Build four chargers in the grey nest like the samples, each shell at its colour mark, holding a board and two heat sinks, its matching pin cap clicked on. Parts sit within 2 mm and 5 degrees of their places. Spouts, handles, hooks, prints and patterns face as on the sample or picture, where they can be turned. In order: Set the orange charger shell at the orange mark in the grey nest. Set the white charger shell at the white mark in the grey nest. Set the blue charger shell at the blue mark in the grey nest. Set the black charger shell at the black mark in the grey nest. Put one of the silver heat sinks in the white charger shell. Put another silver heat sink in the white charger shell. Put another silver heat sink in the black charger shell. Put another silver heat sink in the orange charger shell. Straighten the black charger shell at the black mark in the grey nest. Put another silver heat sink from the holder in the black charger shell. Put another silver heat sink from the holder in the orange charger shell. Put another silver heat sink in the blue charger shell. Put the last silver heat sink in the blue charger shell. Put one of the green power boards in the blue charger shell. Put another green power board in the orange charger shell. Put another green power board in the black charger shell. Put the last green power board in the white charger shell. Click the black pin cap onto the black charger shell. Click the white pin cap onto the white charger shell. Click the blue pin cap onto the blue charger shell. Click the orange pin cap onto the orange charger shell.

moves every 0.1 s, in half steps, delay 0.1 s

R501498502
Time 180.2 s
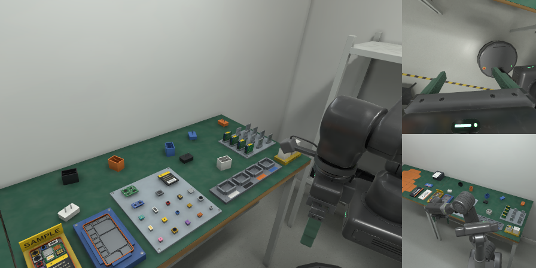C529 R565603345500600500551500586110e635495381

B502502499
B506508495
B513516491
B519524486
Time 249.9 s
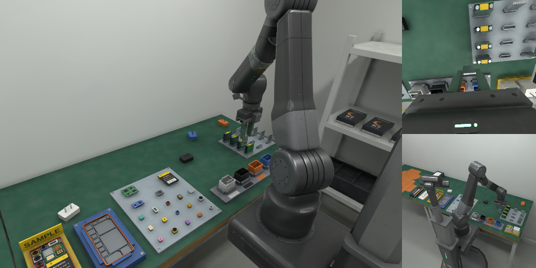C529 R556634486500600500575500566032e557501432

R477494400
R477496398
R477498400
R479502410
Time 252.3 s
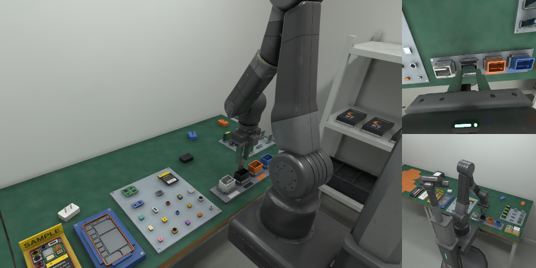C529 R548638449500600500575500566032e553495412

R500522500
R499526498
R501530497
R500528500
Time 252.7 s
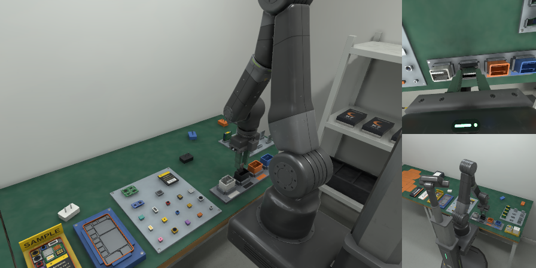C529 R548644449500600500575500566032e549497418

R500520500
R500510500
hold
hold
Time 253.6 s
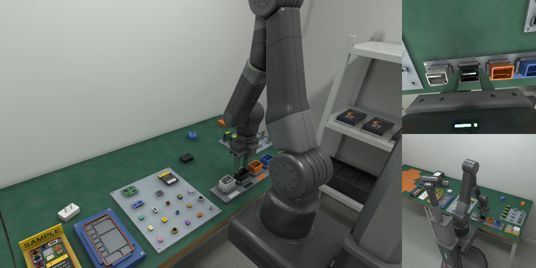C529 R548648449500600500575500566044e545500423

hold
R500496500
R500486500
R502474504500500500505
R505466524
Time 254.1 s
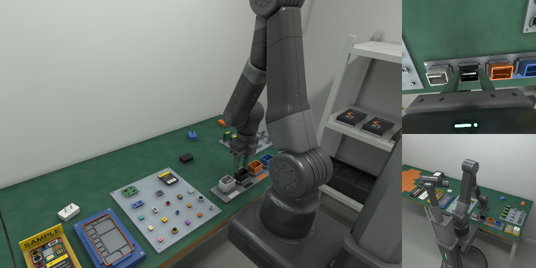C529 R548646449500600500575500566044e546499422

R506464550
R510474577
R513488596
R514498604
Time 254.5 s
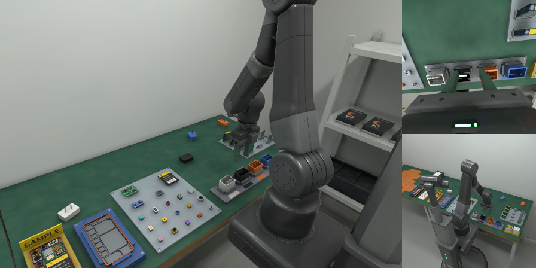C529 R549639459500600500575500566049e552497420

R513502605
R514502602
R514502602
R514504602
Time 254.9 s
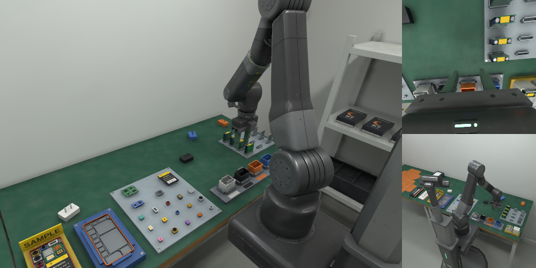C529 R552640483500600499575501566049e553503433

R514504602
R514502602
R514502602
R514504602
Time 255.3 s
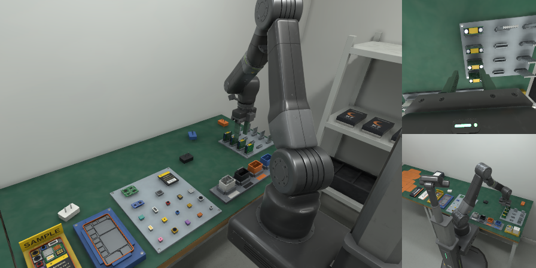C529 R555640506500600499575501566049e554511447

R513506600
R511508592
R510512582
R508516554
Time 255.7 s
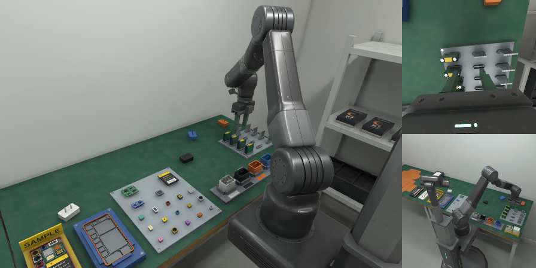C529 R557642528500600499575501566049e555521460

R505516529
R500508509
hold
hold
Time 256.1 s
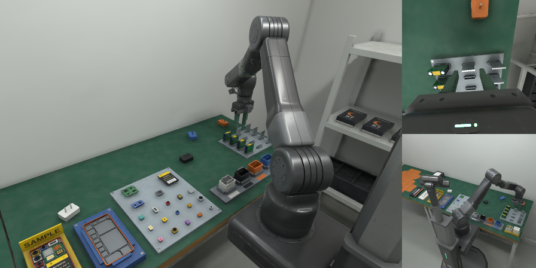C529 R559646536500600499575500566049e555527465

R501498497502500499500
hold
hold
hold
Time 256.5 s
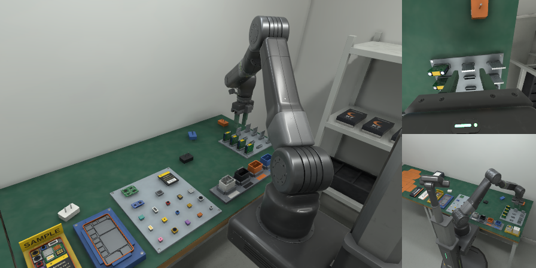C529 R559646536500600500575500566049e555527465

hold
R498496496
hold
R500496496
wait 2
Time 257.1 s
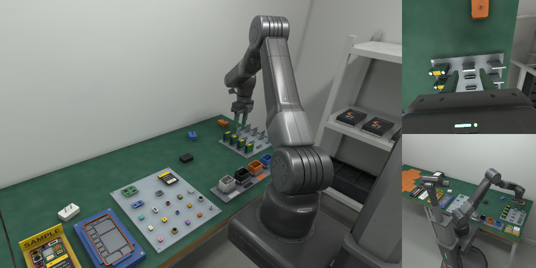C529 R559645536500600500575500566049e555527465

hold
R496504495
R492510493
R495512494
R498512496501500502460
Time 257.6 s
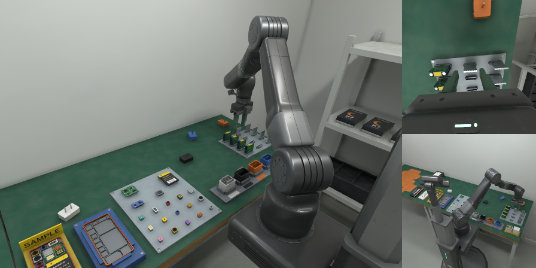C529 R558647535500600500575500566049e555527465

R501510497501500502460
R501508497500500500460
hold
R498500496500500500460
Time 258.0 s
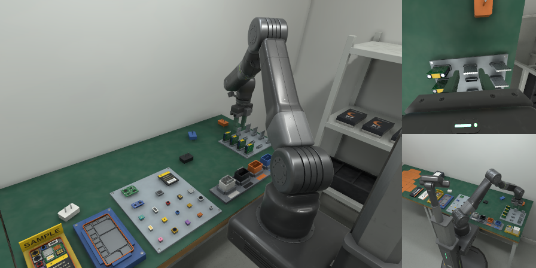C529 R558649535500600500575500566034e555528466

R498498496500500500490
R498498496500500500490
R498498496500500500490
hold
hold
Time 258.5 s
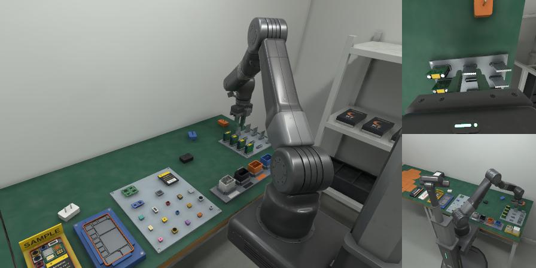C529 R558649535500600500575499566032e554528466

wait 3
R498486496
R500472496
R498452486
R498438472
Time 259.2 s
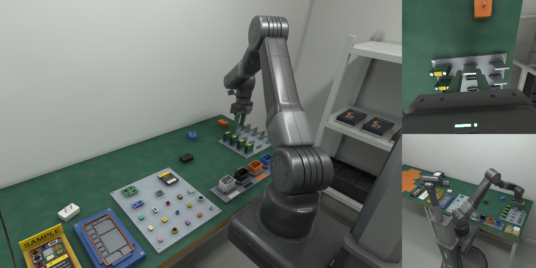C529 R557645535500600500575500566032e555527465

R497446444
R497462419
R493478403
R491490398
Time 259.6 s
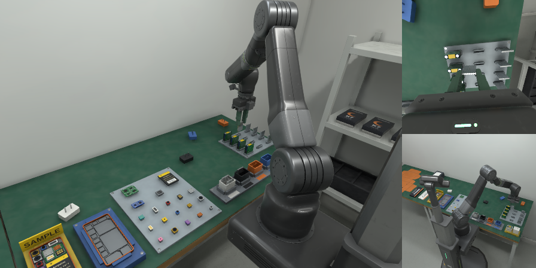C529 R557635522500600501575500566032e555516454

R492494395
R494494396
R494494396
R492494395
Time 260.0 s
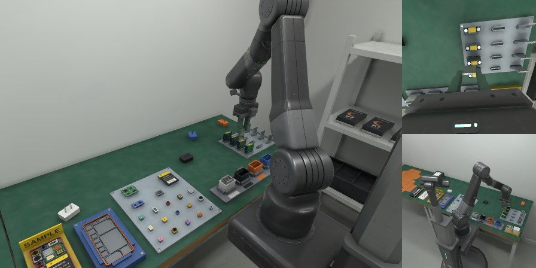C529 R555634499500600501575500566032e555506440

R492494395
R494494396
R494494396
R493494397
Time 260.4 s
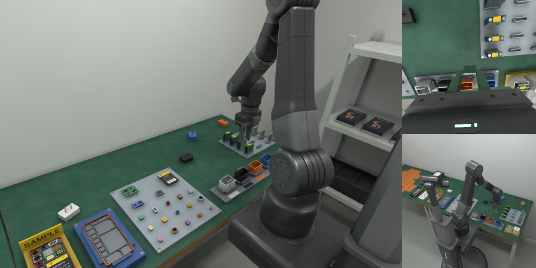C529 R554633477500600501575499566032e556499426

R493494397
R494494399
R494500405
R494508419
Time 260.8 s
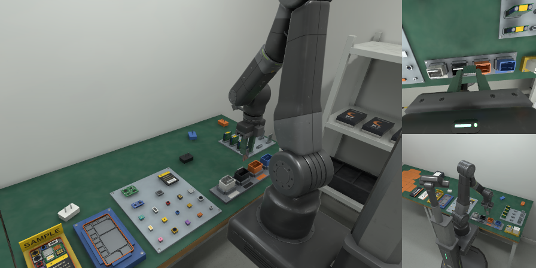C529 R552632455500600501575499566032e557494411

R496514444
R498516472
R499510489
hold
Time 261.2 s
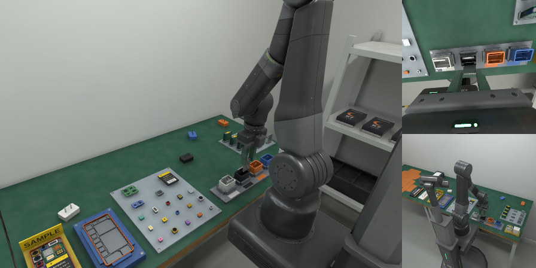C529 R552635444500600500575500566032e557493406

hold
R500500500
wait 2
R500500500
R499502503
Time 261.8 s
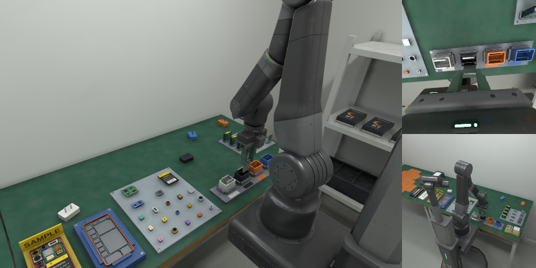C529 R552636444500600500575500566032e557493406

hold
hold
hold
R502502499500504500500
R502506499500506500500
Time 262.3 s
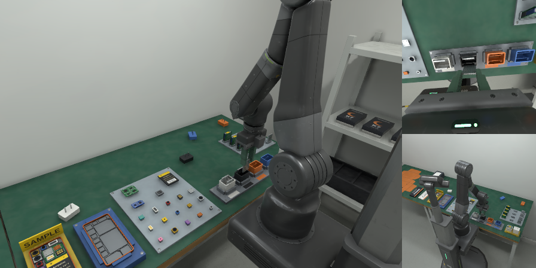C529 R551636445500600500575500566032e556493407

R501506497501506502500
R501506497501504502500
R502512499
R500518500
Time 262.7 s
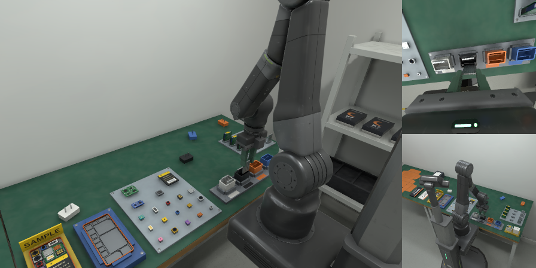C529 R552637444499600500578500563032e556493408

R500520500
R499522498
R499526498
R499534498
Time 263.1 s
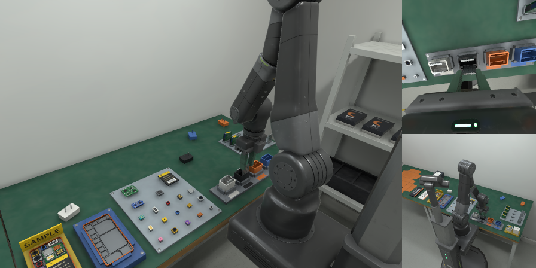C529 R552641445500600500578500563032e552495414

R500540500
R504534503500502500490
R505530506500502500490
R508526507497502499490
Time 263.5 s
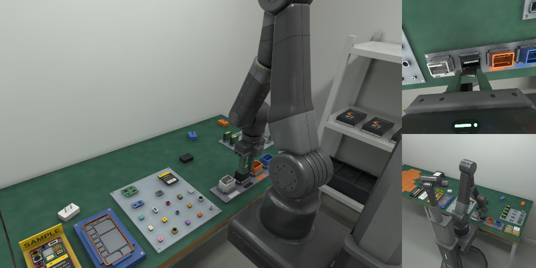C529 R551645443499600501578500563037e549497418

R508524507497500499490
R508524507499500498490
hold
R505524506498502501500
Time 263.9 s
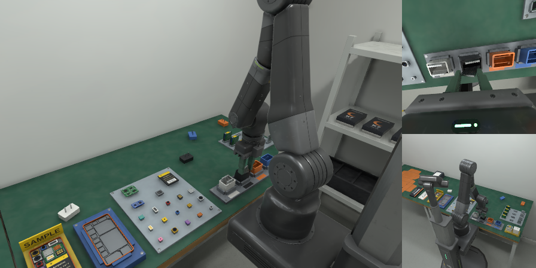C529 R551645444500600501578500563037e548497419

hold
hold
hold
hold
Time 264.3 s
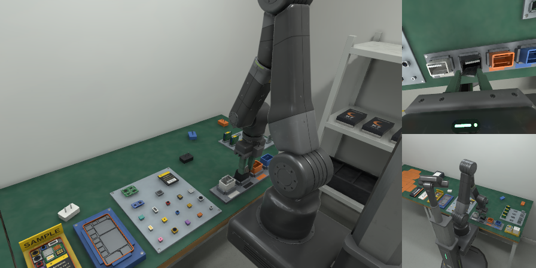C529 R551645444499600501578500563037e549497419

hold
R505516506
R505506506
R505492506
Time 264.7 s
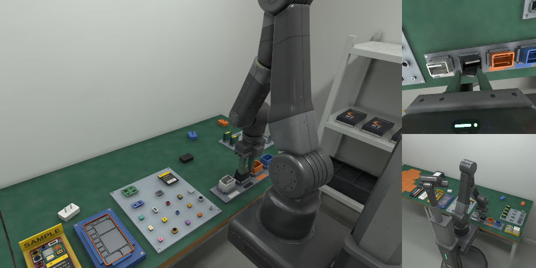C529 R551645444499600501578501563037e549497418

R504480505
R501474502500500500490
R499470498500500500490
R499472498500500500490
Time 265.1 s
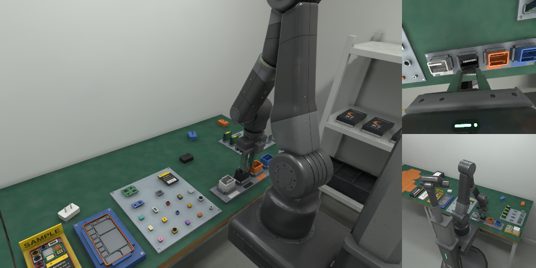C529 R552641445500600500578500562033e553495413

R500478500500500500490
R500488500
hold
hold
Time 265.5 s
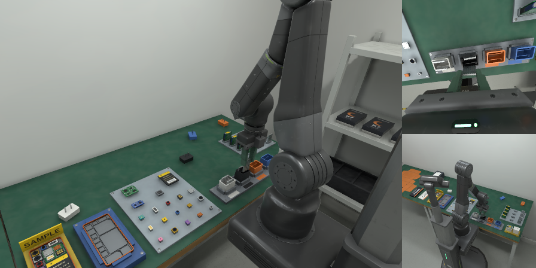C529 R552636444500600500578500563032e557493407

hold
R511500508
R522500518499500503500
R534502528497498504500
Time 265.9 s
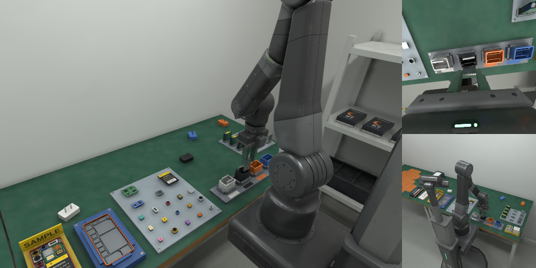C529 R553636446499600500578501563032e557493407

R542502537497498504500
R546502540499498503500
R545502538499498503500
R537502531498498501500
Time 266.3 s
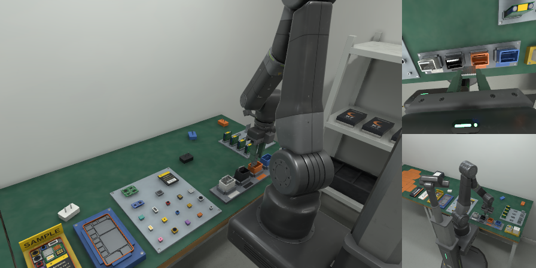C529 R562636454496600498577504564032e560494414

R526500523498498501500
R514500511
hold
hold
